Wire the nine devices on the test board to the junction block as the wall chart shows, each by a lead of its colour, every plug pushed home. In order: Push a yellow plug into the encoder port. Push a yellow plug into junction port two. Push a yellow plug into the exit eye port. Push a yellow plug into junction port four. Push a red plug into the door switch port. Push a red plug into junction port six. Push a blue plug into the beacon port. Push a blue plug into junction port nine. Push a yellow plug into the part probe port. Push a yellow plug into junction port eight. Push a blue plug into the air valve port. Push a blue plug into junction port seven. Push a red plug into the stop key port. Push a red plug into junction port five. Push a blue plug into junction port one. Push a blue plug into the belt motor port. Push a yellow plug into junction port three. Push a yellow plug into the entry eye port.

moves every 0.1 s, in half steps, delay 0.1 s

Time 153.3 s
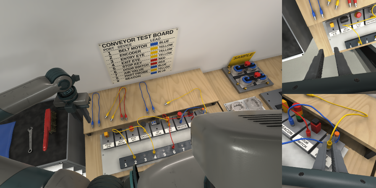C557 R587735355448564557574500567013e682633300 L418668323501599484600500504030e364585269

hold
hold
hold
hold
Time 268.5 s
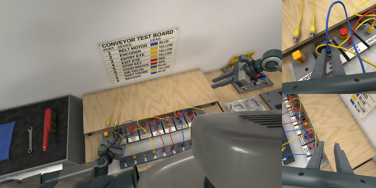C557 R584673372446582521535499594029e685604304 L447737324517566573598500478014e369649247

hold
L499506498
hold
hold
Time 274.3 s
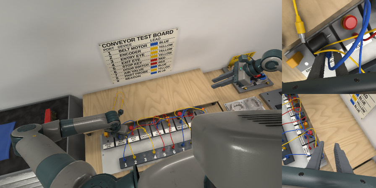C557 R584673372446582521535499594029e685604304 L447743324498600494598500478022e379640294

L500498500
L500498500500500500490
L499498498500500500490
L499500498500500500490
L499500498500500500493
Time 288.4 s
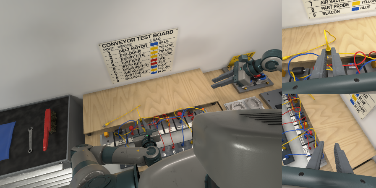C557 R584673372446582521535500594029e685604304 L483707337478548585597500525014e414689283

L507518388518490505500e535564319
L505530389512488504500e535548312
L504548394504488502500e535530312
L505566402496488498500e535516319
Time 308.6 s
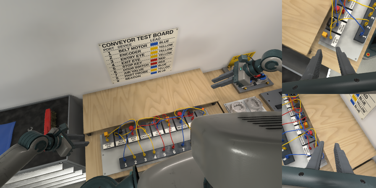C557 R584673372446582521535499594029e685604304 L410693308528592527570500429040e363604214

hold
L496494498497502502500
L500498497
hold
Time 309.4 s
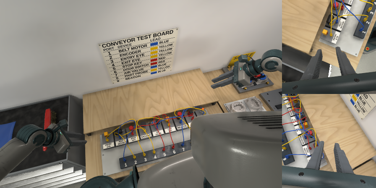C557 R584673372446582521535499594029e685604304 L408690308525594523568500426040e362604216

hold
hold
L500498497
hold
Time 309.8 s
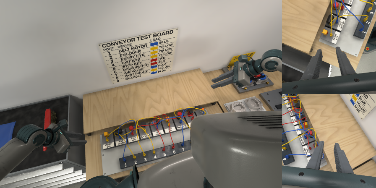C557 R584673372446582521535499594029e685604304 L408690308525594523568500426040e362604216

done
